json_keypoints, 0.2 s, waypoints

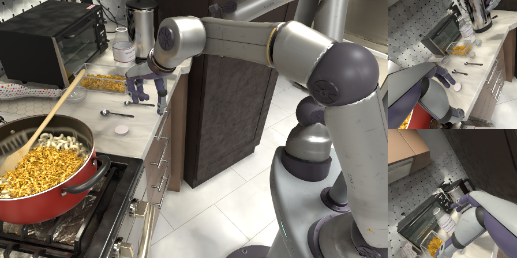R 504 -452 201, 92 19 -35, 22 -98 4, 104, tips 17 -9 137, 28 111 138, 5 112 138, -17 112 134. L 528 -104 146, 0 1 -100, -77 63 0, 64, tips 16 -11 137, 26 -91 138, 6 -92 138, -11 -31 88. Camera 432 522 579, -3 -77 -64, -100 0 6
{"right": {"points": [393.6, -474.8, 242.6, 490.4, -391.5, 198.6, 517.3, -512.7, 203.8], "thumb": [16.6, -8.9, 136.7], "index": [28.0, 111.4, 138.4], "middle": [5.5, 112.3, 137.8], "ring": [-17.2, 111.7, 133.9]}, "left": {"points": [527.9, -104.4, 265.5, 495.4, -77.2, 145.7, 560.4, -130.4, 145.4], "thumb": [16.2, -11.2, 136.7], "index": [26.1, -91.3, 138.1], "middle": [5.5, -92.0, 137.8], "ring": [-10.9, -30.8, 88.2]}}

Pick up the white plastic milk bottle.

{"right": {"points": [407.8, -464.3, 226.7, 517.4, -397.1, 185.8, 524.8, -520.0, 189.3], "thumb": [16.5, -8.3, 136.4], "index": [28.3, 111.4, 138.4], "middle": [5.5, 112.8, 137.9], "ring": [-17.3, 111.6, 133.9]}, "left": {"points": [548.4, -112.7, 243.5, 516.6, -85.6, 123.4, 580.2, -140.5, 123.6], "thumb": [16.0, -11.4, 137.0], "index": [26.2, -91.9, 137.4], "middle": [5.5, -92.2, 137.9], "ring": [-10.9, -30.4, 87.7]}}
